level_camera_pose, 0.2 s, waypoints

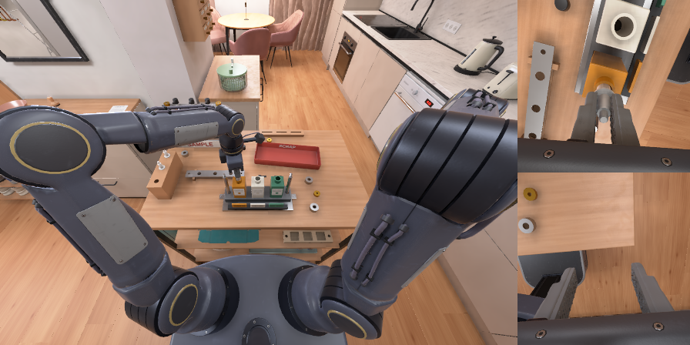R 419 423 304, 0 100 0, 100 0 0, 56. L -79 501 382, 1 100 1, 18 1 -98, 13. Base. Head 0 53. Camera 683, 0 80 61, 100 0 0
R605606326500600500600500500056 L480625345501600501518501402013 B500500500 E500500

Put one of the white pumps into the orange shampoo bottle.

L480628345501600501518501402008 E501500
